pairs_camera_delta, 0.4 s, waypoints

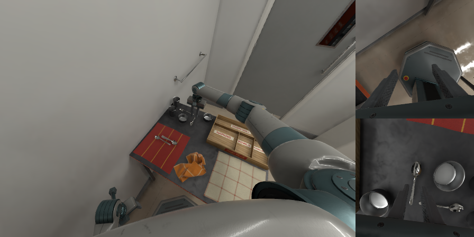R 134 -25 960, -1 64 77, -88 -36 30, 28. L -247 507 637, 3 64 77, 79 -49 38, 83. Base. Head -12 50. Camera 1589, 0 -64 -77

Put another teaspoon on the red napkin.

R: position x=+2 y=+30 z=+40 rotation rx=+0.4 ry=-0.6 rz=-0.8 | base forward=+0 left=+0 turn_left=+0.0
